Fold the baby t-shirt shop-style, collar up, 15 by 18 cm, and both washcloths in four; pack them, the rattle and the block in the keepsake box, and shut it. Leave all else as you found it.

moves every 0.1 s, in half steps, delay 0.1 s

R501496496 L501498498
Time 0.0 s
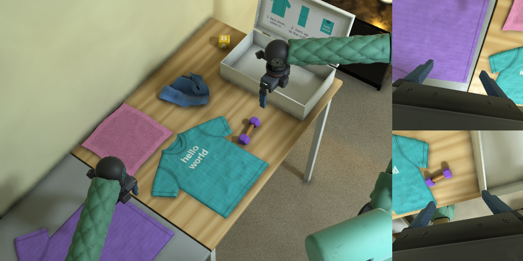C555 R555869551500600500565500576110e678795522 L427881450500600500565500576110e410843326

R501494498 L501494498
R501486498e485486505 L501486496e499494508
R499474497e485472505 L500474496e500482506
R500460496e485460505 L500464496e499470508
R501454496e485456505 L501456496e499464508
R501446496e486452503 L501446498e500460511
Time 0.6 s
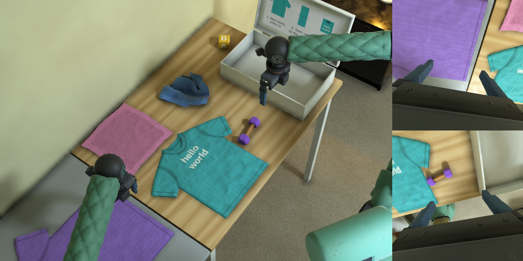C555 R555863551500600500565500576110e678788522 L427875450500600500565500576110e410836326

R501446498e486452503 L501446498e500460511
R501452498e485454505 L499454497e500462511
R501454498e484454507 L499456497e499462508
R501454496e484452507 L499456497e499462508
R501452496e485450505 L501454496e499460508
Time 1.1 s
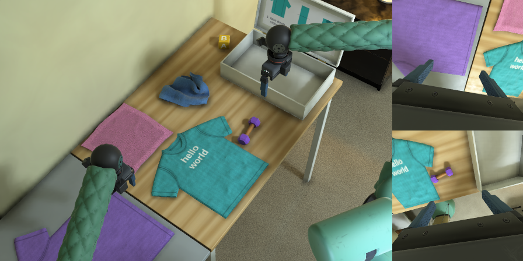C555 R555851551500600500565500576110e678777522 L427863450500600500565500576110e410825326

R501452496e483450504 L501452496e499460508
R501452498e483452504 L501452496e500460511
R499454497e483456506 L501456498e500464511
R499458497e484456507 L501458498e498464510
R501458496e484456507 L499460497e499464508
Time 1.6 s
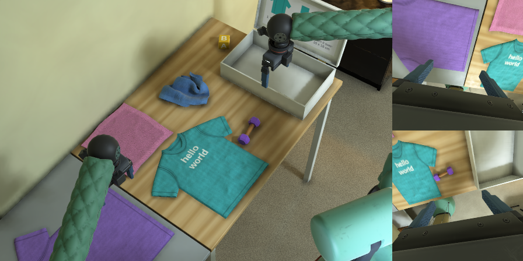C555 R555839551500600500565500576110e678765522 L428850450500600500565500576110e410813326

R501454496e485452505 L500456496e499462508
R501454496e483454504 L501454496e498462510
R501454496e483454506 L501454496e500464511
R501456496e483456506 L501458498e498464510
R501456498e483454506 L499458497e498464510
